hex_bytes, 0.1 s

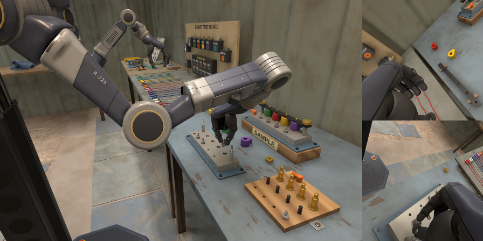R 108 320 561, 1 100 0, -71 1 71, 1, tips 15 34 124, 16 56 125, 7 45 63, -10 43 56, -22 42 51. L -115 174 1055, 0 100 0, -99 0 -15, 39, tips 15 -20 124, 21 -75 125, 4 -74 125, -12 -75 122, -27 -77 109. Base. Camera 425, -2 41 91, 100 5 0

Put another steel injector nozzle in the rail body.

77F8E385E7FC808603FF3800800800800800800800800800800800800800800800800800800800800800970800800800800800800800800800800800800800800800800800800
